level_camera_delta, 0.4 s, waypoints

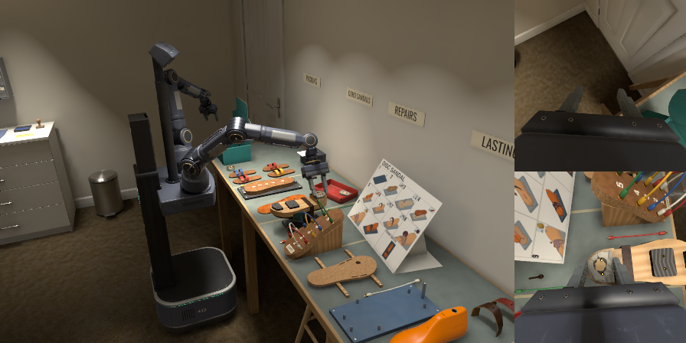R 235 776 1524, 17 86 -47, -94 0 -34, 47. L -339 739 2601, 14 87 48, 96 0 -28, 65. Base. Camera 1759, -2 40 92, 100 4 0

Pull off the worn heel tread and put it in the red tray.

R499476500501500500490 L499501501500500500500 B500501500
